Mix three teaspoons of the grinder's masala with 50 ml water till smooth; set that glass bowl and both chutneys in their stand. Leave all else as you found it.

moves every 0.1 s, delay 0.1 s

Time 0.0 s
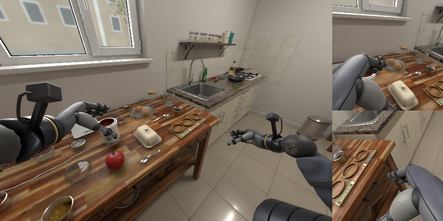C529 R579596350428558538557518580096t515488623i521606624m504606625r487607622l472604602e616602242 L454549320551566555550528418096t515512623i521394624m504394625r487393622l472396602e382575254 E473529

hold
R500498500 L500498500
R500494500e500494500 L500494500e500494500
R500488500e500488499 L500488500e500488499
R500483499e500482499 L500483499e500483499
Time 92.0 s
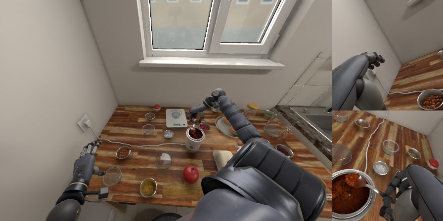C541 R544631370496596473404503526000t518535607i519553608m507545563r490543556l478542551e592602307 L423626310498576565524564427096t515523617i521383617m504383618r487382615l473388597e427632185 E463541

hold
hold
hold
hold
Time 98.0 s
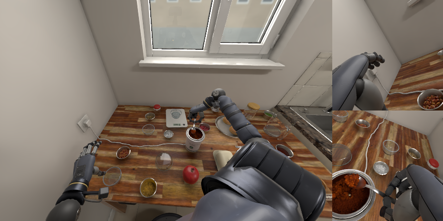C541 R544631370496596473404503526000t518535607i519553608m507545563r490543556l478542551e592602307 L423626310498576565524564427096t515523617i521383617m504383618r487382615l473388597e427632185 E463541

hold
hold
hold
hold
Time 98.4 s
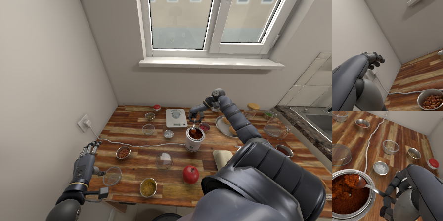C541 R544631370496596473404503526000t518535607i519553608m507545563r490543556l478542551e592602307 L423626310498576565524564427096t515523617i521383617m504383618r487382615l473388597e427632185 E463541

hold
hold
hold
hold
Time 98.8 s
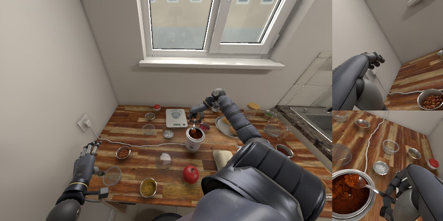C541 R544631370496596473404503526000t518535607i519553608m507545563r490543556l478542551e592602307 L423626310498576565524564427096t515523617i521383617m504383618r487382615l473388597e427632185 E463541

hold
hold
hold
hold
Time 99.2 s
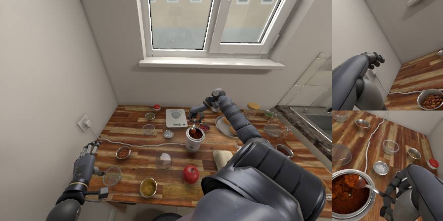C541 R544631370496596473404503526000t518535607i519553608m507545563r490543556l478542551e592602307 L423626310498576565524564427096t515523617i521383617m504383618r487382615l473388597e427632185 E463541

hold
hold
hold
hold
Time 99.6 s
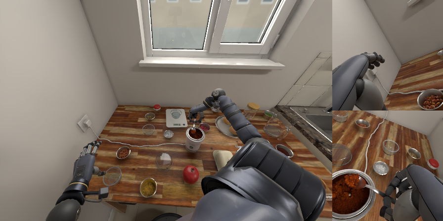C541 R544631370496596473404503526000t518535607i519553608m507545563r490543556l478542551e592602307 L423626310498576565524564427096t515523617i521383617m504383618r487382615l473388597e427632185 E463541

R500495506499504500500
R499491514500508500500
R499490522500512499500
R499492528500516499500
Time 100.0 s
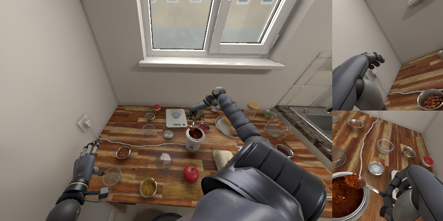C541 R543629374494596473406504534000t518535607i519553608m507545563r490543556l478542551e592602308 L423626310498576565524564427096t515523617i521383617m504383618r487382615l473388597e427632185 E463541

R499498531501517500500
R498506531501517500500
R498510531501518500500
R498510531501518500500
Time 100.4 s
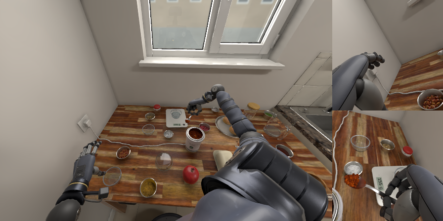C541 R543629386489596475416504554000t518535607i519553608m507545563r490543556l478542551e589600313 L423626310498576565524564427096t515523617i521383617m504383618r487382615l473388597e427632185 E463541

R498510530501517499500
R498510531501517499500
R498510531501518499500
R498510531501518499500
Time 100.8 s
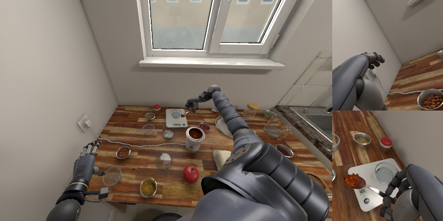C541 R542634401483596480435504576000t518535607i519553608m507545563r490543556l478542551e584601317 L423626310498576565524564427096t515523617i521383617m504383618r487382615l473388597e427632185 E463541

R498510530501517499500
R498511529501517500500
R498516528501516500500
R498521527501515499500
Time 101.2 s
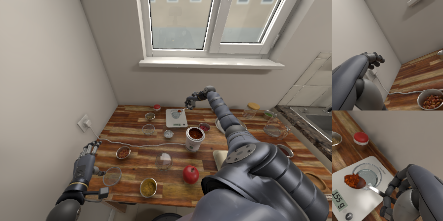C541 R541638413479596484454504589000t518535607i519553608m507545563r490543556l478542551e577601322 L423626310498576565524564427096t515523617i521383617m504383618r487382615l473388597e427632185 E463541

R498523523501513498500
R497521518502511496500
R494510510503507490500
R491499502505503485500
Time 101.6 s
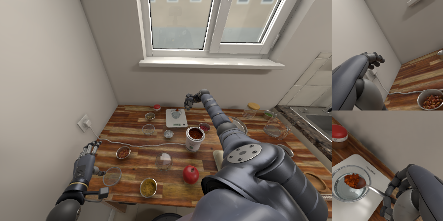C541 R540648423481598490474504596000t518535607i519553608m507545563r490543556l478542551e569601326 L423626310498576565524564427096t515523617i521383617m504383618r487382615l473388597e427632185 E463541

R490492498505501483500
R491492497504500482500
R491491498504500483500
R491492498504500483500
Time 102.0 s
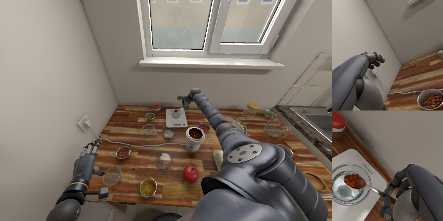C541 R537645424506600497476504597000t518535607i519553608m507545563r490543556l478542551e568601327 L423626310498576565524564427096t515523617i521383617m504383618r487382615l473388597e427632186 E463541

R491493498504500483500
R491493497504500483500
R491493497504499483500
R491493498504499483500
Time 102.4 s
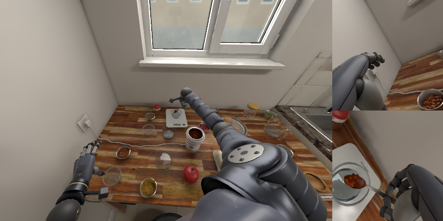C541 R534642423528596503477504597000t518535607i519553608m507545563r490543556l478542551e565601328 L423626310498576565524564427096t515523617i521383617m504383618r487382615l473388597e427632185 E463541

R491493498504500483500
R491493497504500483500
R491493497504500483500
R492494498504500483500
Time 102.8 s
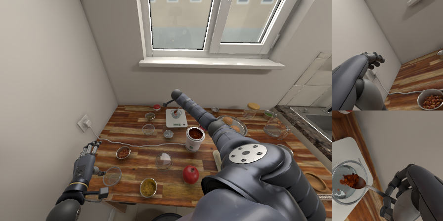C541 R531638422554584509478504597000t518535607i519553608m507545563r490543556l478542551e559601330 L423626310498576565524564427096t515523617i521383617m504383618r487382615l473388597e427632185 E463541

R491494498504500484500
R492494498504500483500
R492494498504500483500
R493495498504500484500
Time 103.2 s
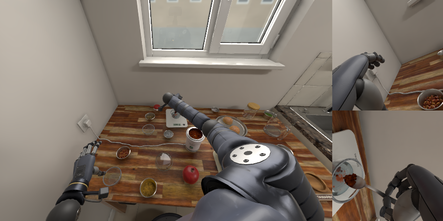C541 R529635422571569513479503598000t518535607i519553608m507545563r490543556l478542551e553601331 L423626310498576565524564427096t515523617i521383617m504383618r487382615l473388597e427632185 E463541

R495497498503500490500
R498499499501500495500
R500500500
hold
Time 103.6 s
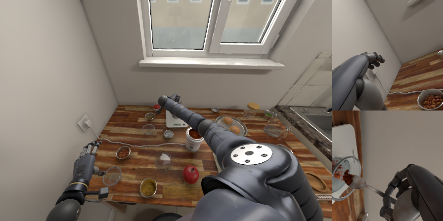C541 R527633421581556516479503598000t518535607i519553608m507545563r490543556l478542551e548601332 L423626310498576565524564427096t515523617i521383617m504383618r487382615l473388597e427632185 E463541

hold
hold
hold
hold
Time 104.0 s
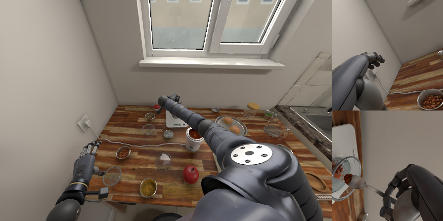C541 R527633421581556516479503598000t518535607i519553608m507545563r490543556l478542551e548601332 L423626310498576565524564427096t515523617i521383617m504383618r487382615l473388597e427632185 E463541

hold
hold
hold
hold
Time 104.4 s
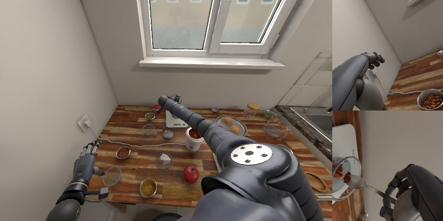C541 R527633421581556516479503598000t518535607i519553608m507545563r490543556l478542551e548601332 L423626310498576565524564427096t515523617i521383617m504383618r487382615l473388597e427632185 E463541

hold
hold
hold
hold
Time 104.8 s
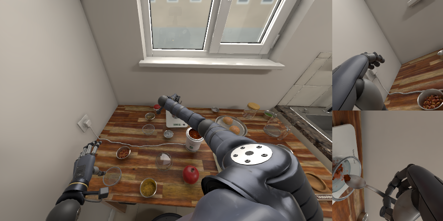C541 R527633421581556516479503598000t518535607i519553608m507545563r490543556l478542551e548601332 L423626310498576565524564427096t515523617i521383617m504383618r487382615l473388597e427632185 E463541

hold
hold
hold
hold
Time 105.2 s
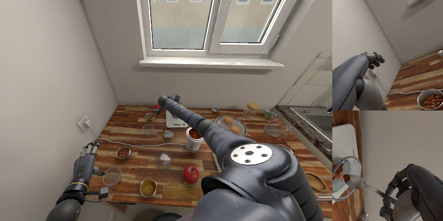C541 R527633421581556516479503598000t518535607i519553608m507545563r490543556l478542551e548601332 L423626310498576565524564427096t515523617i521383617m504383618r487382615l473388597e427632185 E463541

hold
hold
Rt501509495i502490493
hold
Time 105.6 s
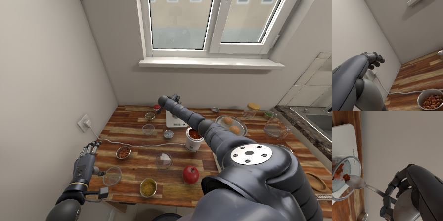C541 R527633421581556516479503598000t518535607i519553608m507545563r490543556l478542551e548601332 L423626310498576565524564427096t515523617i521383617m504383618r487382615l473388597e427632185 E463541

hold
hold
hold
Rt501507497i500492495
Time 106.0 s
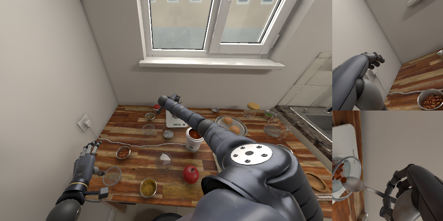C541 R527633421581556516479503598000t518535607i520553608m507545563r490543556l478542551e548601332 L423626310498576565524564427096t515523617i521383617m504383618r487382615l473388597e427632185 E463541

Rt501504498i500495496m500500501r500499501l501499501
Ri500496497m500499502r500499502l501499502
Ri501496497m500499504r500499503l501499503
hold
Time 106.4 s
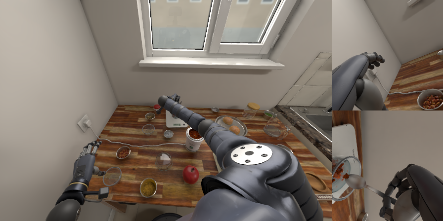C541 R527633421581556516479503598000t518535607i519553608m507544564r490542557l478541552e548601332 L423626310498576565524564427096t515523617i521383617m504383618r487382615l473388597e427632185 E463541

Rm500500503r500499503l500499502
hold
hold
hold
